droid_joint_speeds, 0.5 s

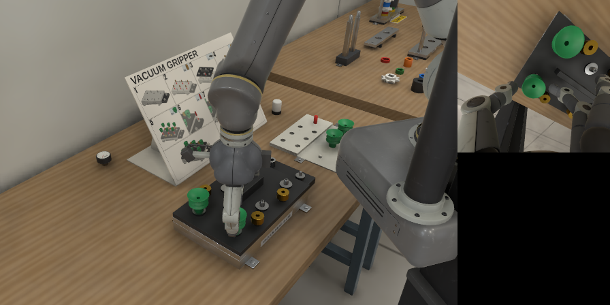R joints -75 25 -7 134 1 25 80, 198 351 910, 1 0 -100, 92 -40 1, 61, tips 0 -44 175, 30 117 163, 0 41 178, -30 120 160. Torso joints 819. Base. Camera -440 556 1510, 79 -24 -56, -28 -96 0

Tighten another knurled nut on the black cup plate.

[-0.02, -0.17, -0.03, -0.01, -0.09, 0.23, -0.05, 0.59, 0.000, 0.000, 0.000, 0.000, 0.007, -0.006, 0.000, 0.000, 0.000, 0.000, 0.003, -0.001, 0.000, 0.000, 0.000, 0.000]
